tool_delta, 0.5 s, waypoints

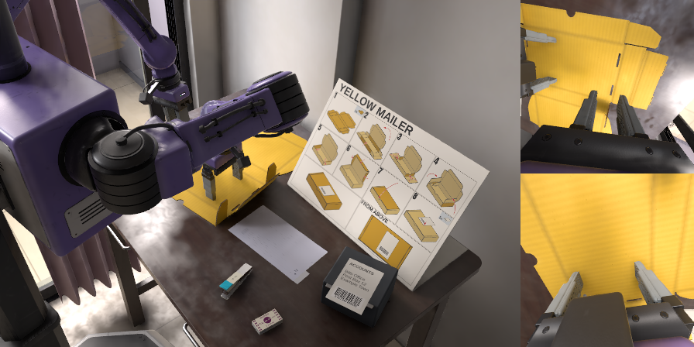R -92 942 1006, 0 100 0, 65 0 76, 90. L -210 857 1132, 16 98 -12, -75 20 63, 34. Base. Camera 957, 0 67 74, 100 0 0

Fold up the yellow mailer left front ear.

R500499511500500500500 L607563552487502500500 B500500500
